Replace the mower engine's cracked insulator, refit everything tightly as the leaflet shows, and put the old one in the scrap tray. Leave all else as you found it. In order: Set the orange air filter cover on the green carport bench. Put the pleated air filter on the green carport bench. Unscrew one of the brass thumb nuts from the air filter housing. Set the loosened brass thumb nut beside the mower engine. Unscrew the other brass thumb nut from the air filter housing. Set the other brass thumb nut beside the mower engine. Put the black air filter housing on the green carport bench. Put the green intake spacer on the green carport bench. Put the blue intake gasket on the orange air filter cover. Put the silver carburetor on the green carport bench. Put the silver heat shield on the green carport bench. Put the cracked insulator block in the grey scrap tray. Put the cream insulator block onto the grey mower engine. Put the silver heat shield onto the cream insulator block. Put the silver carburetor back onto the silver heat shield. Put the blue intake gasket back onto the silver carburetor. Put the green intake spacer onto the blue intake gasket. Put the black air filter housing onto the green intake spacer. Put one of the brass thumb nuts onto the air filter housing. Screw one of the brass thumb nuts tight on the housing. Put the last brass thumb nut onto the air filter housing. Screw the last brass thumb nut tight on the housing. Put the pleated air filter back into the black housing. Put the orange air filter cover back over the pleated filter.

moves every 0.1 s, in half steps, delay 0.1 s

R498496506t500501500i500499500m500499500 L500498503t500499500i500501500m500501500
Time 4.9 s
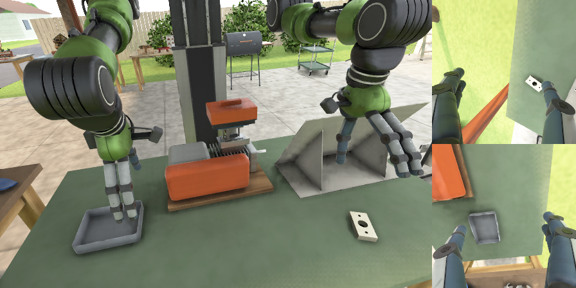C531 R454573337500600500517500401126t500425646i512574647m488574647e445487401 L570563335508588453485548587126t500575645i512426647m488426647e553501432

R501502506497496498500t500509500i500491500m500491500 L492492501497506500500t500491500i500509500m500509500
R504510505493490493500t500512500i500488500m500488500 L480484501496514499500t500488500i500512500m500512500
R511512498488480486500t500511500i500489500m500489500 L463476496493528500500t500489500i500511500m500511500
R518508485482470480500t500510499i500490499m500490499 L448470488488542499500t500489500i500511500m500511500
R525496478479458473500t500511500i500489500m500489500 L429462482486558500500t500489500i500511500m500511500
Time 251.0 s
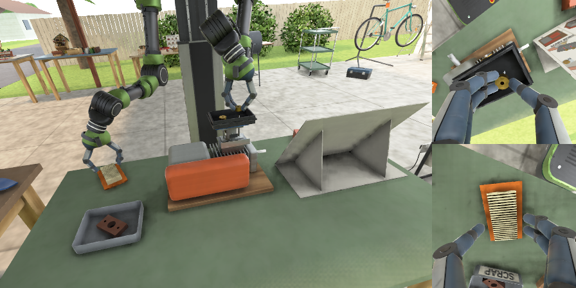C531 R391617420501600500581499559066t500458646i512541647m488541646e427557514 L518565420499600501592501460015t500516645i512483646m488484646e525544502

L503500502
R503496502 L505498503
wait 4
L502504504
L502508504
L502514504
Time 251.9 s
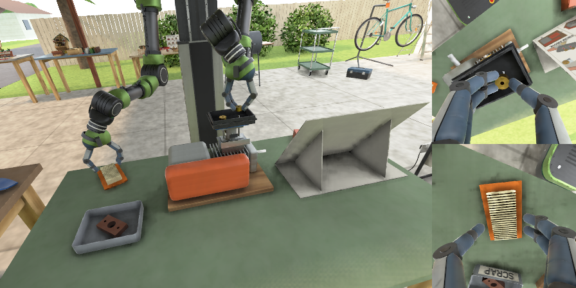C531 R391617420501600500581499559066t500458646i512541647m488541646e427557514 L518565420499600501592501460015t500516645i512483646m488484646e526544503

L503514502
L502514501
L502512501
R502498501 L502510501
L500508503
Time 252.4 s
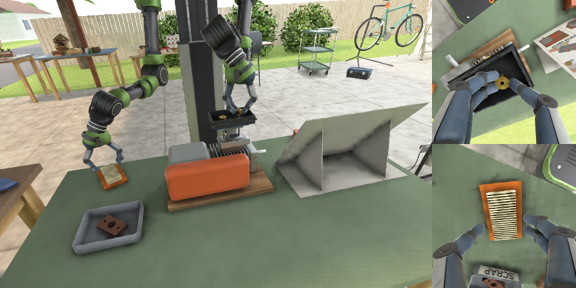C531 R391617420501600500581499559066t500458646i512541647m488541646e427557514 L518568420499600501592501460015t500516645i512483646m488484646e526545503

L500508503
L500508503
hold
hold
hold
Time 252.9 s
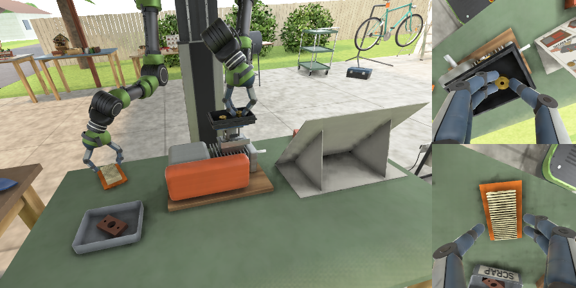C531 R391617420501600500581499559066t500458646i512541647m488541646e427557514 L518570420499600501592501460015t500516645i512483646m488484646e526545504

hold
L503502502
L503504502
L502506504
L500506503500502500500
L500504503500516500500
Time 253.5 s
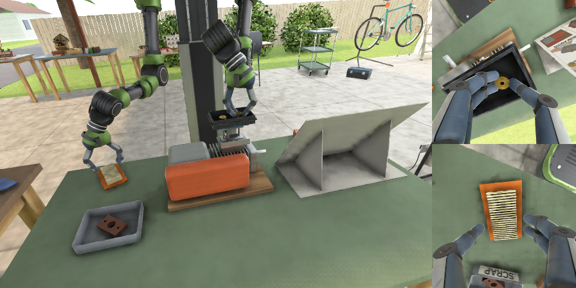C531 R391617420501600500581499559066t500458646i512541647m488541646e427557514 L518571420499600501592501460015t500516645i512483646m488484646e526545504

L502502501500534500500
L502500501500566500500
L500500500500594500500
L500500500500618500500
L499500502499624502500
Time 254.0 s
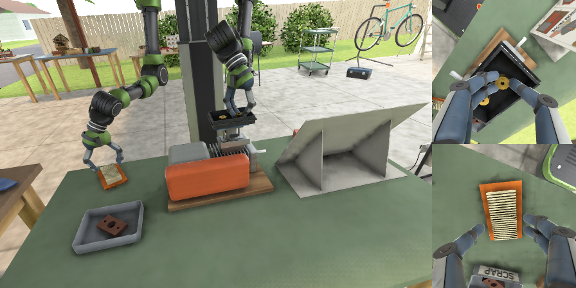C531 R391617420501600500581499559066t500458646i512541647m488541646e427557514 L518571420499600502571502429015t500516645i512483646m488484646e528547508

L500500500497594500500
hold
hold
hold
hold
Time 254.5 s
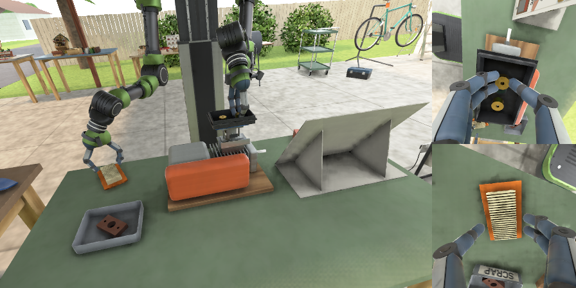C531 R391617420501600500581499559066t500458646i512541647m488541646e427557514 L518571420500600502529501404015t500516645i512484646m488484646e531550513

hold
L502498501t500492498i500508497m500506498
L500496503t500497499i500503499m500502499
L500492503t500501500i500499500m500499500
L500488503t500502500i500498500m500498500
L503480502t500503500i500497500m500497500
L503474502t500504500i500496500m500496500
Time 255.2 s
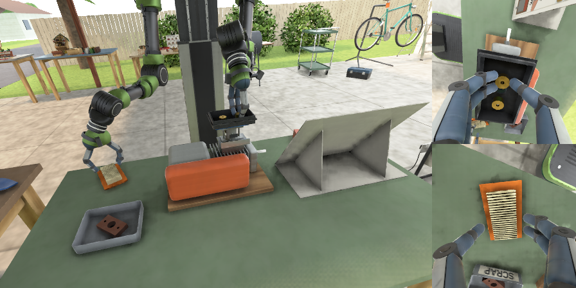C531 R391617420501600500581499559066t500458646i512541647m488541646e427557514 L518570420500600501529501404020t500518645i512481646m488482646e531550513

L503470502t500513500i500488500m500488500
L500470503t500520500i500481500m500480501
L499478504497500500500t500524500i500477500m500476501
L497488508494498498500
L496498512490498498500
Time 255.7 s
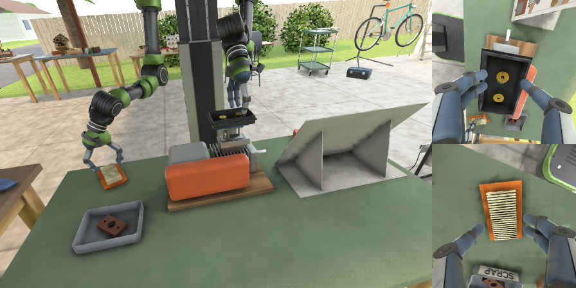C531 R391617420501600500581499559066t500458646i512541647m488541646e427557514 L518565420500600501528501404064t500541646i512460647m488460647e531549511

L494502515486496495500
L492504519482494495500
L491504520479492492500
L491506523476492493500
L491506523477492491500
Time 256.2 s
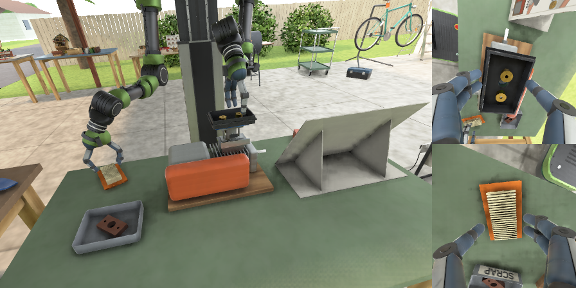C531 R391617420501600500581499559066t500458646i512541647m488541646e427557514 L516566422504599490532489406075t500547646i512454646m488454647e531552517

L492506521479494492500
L493504517483494493500
L495504514486496495500
L496502509
hold
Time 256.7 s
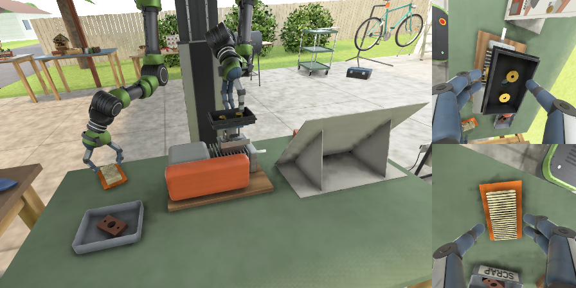C531 R391617420501600500581499559066t500458646i512541647m488541646e427557514 L515567425509597477535476409075t500547646i512454646m488454647e531555526

hold
hold
L500514503
L500530503
L502542504
L499544504
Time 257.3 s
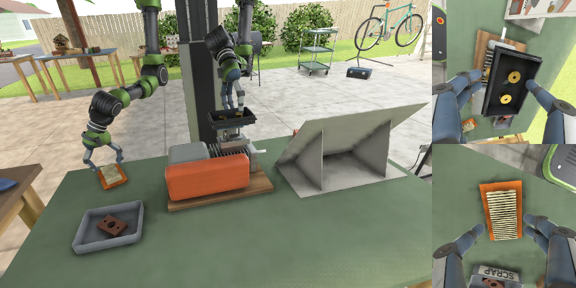C531 R391617420501600500581499559066t500458646i512541647m488541646e427557514 L514569425509597476535475410075t500547646i512454646m488454647e532555528

L486532512
L473518521
L468506532
L473502539
L490500546
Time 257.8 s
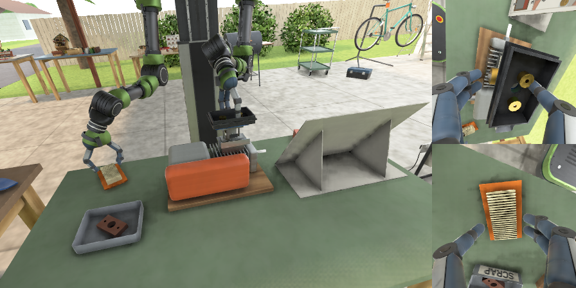C531 R391617420500600500581499559066t500458646i512541647m488541646e427557514 L511575428509597476535475410079t500550645i512454646m488454647e532556531

L507500549t500494500
L527500541500498500500t500493500
L545500529t500494500
L555502509t500497500
L551502487
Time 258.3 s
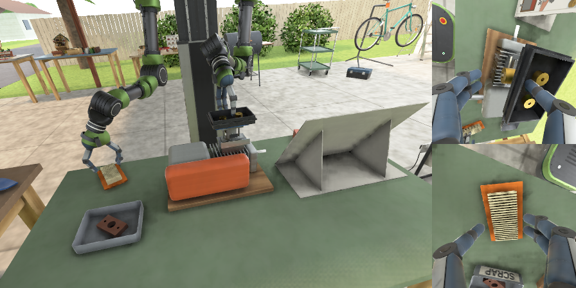C531 R390617420501600500581499559066t500458646i512541647m488541646e427557514 L511575435509597476533474409072t500543645i512454646m488454647e534558537

L532500468t500503500
L514500459t500506500
L493500458t500508501
L475498463t500510501
L458498476t500509500
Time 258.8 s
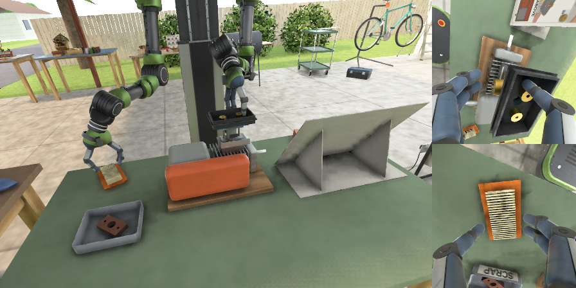C531 R391617420500600500581499559066t500458646i512541647m488541646e427557514 L518575431510597476536475410070t500542645i512454646m488454647e535557535

L452498496t500504500
L459496517t500500499
L472498534t500498500
L490498542t500496500
L510500546t500495500
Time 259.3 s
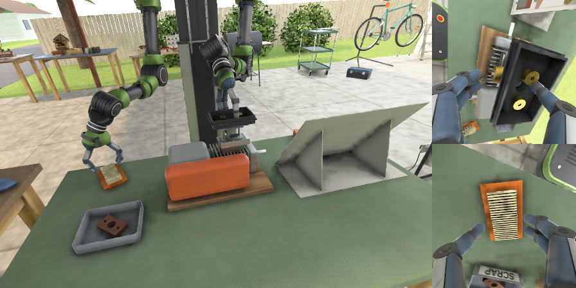C531 R391617420501600500581499559066t500458646i512541647m488541646e427557514 L509575429509597476535474410082t500553645i512454646m488454647e532556532

L529500539t500493500
L545500529t500492500
L556502510
L554504489t500500501
L535500468
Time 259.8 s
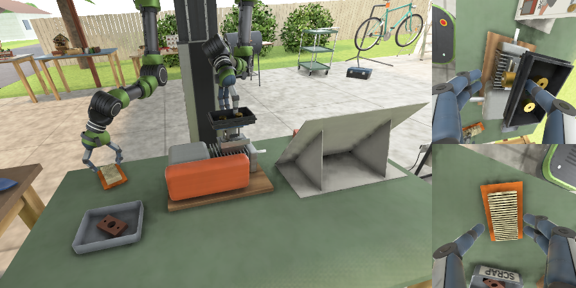C531 R391617420501600500581499559066t500458646i512541647m488541646e427557514 L513575435509597476533474409071t500543645i512454646m488454647e535558538

L515498457t500505501
L493498458t500507500
L475498463t500509500
L458498476t500509500
L452498496
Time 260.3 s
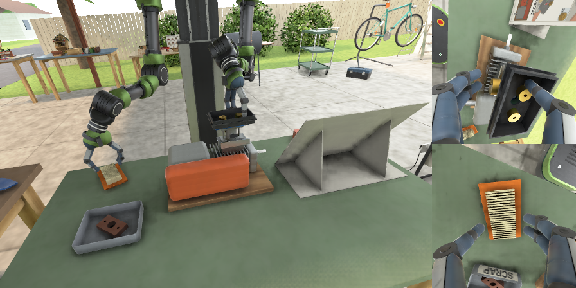C531 R392616420500600500581500559066t500458646i512541647m488541646e427557514 L517576429509597476536475410076t500547646i512454646m488454647e534557533

L459496517
L472498534t500498500
L490498542t500496500
L508498545t500494500
L527498538t500492500
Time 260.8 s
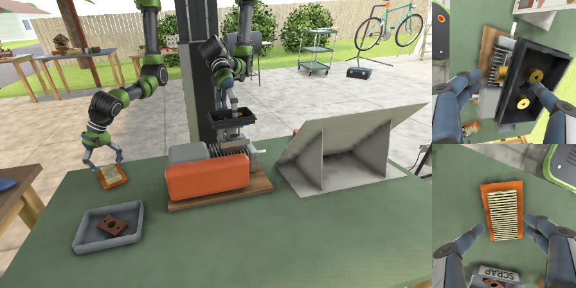C531 R391617420501600500581499559066t500458646i512541647m488541646e427557514 L509576430509597476535474410083t500554645i512454646m488454647e532557533

L545500529t500492500
L556502510t500495500
L554504489
L535500468
L515498457t500505500
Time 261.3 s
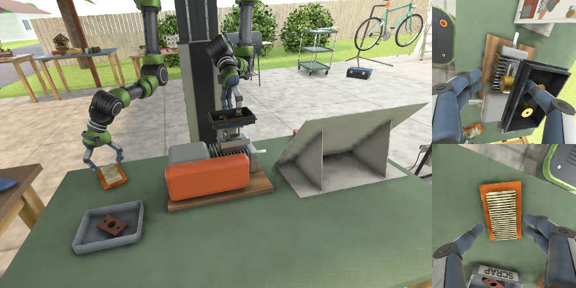C531 R391616420500600500581499559066t500458646i512541647m488541646e427557514 L515576435509597476534474410069t500541645i512454646m488454647e535558538

L493498458t500507500
L475498463t500509500
L458498476t500509500
L451498493t500504500
L457498516
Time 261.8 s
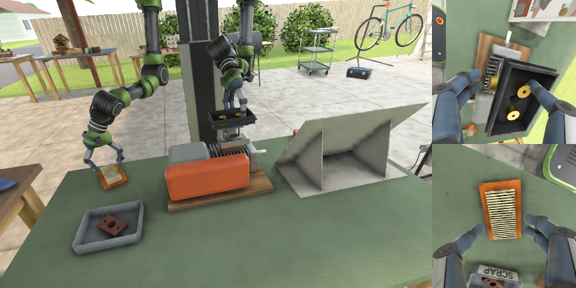C531 R391617420500600500581499559066t500458646i512541647m488541646e427557514 L515576428509597476536475410079t500550645i512454646m488454647e533557532

L469498534t500498500
L489498544t500496500
L508498545t500494500
L530498538t500492500
L545500526t500493500
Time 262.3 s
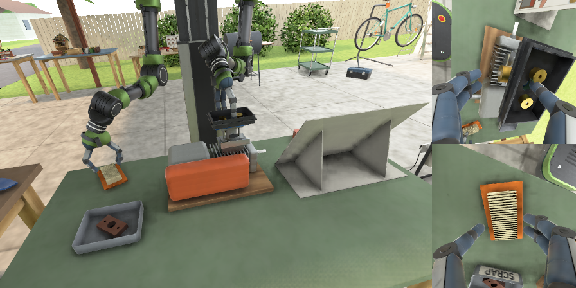C531 R390617420501600500581499559066t500458646i512541647m488541646e427557514 L508576432509597476534474409081t500552645i512454646m488454647e533557535

L558500508t500495501
L552502488
L533500470t500503501
L514500459t500506500
L493500458t500508500
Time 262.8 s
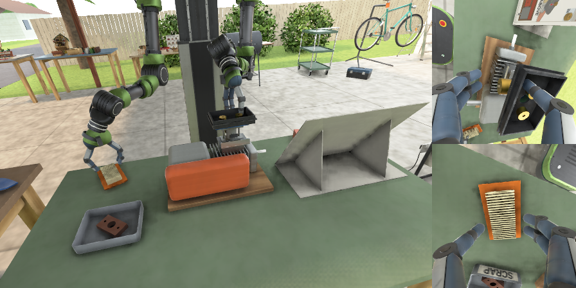C531 R392616420500600500581500559066t500458646i512541647m488541646e427557514 L517576434509597476535474410069t500540646i512454646m488454647e535558538

L479500461t500510500
L473500469t500511500
Lt500506500
hold
Lt500498500
